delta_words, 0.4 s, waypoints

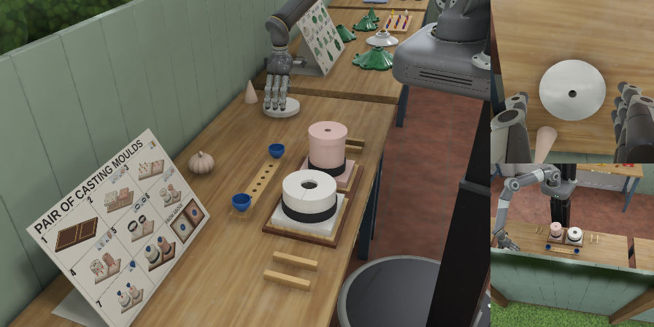R 95 731 1619, 0 100 -1, -33 -1 -94, 152, tips 0 -93 176, 30 91 178, 0 90 178, -30 90 178. Base. Camera 1619, -4 54 84, 100 7 0

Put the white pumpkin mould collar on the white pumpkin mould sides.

R left 3 down 41 near 1 tipaway 1 ccw 1t500500500i500500500m500500500r500500500 B500500500
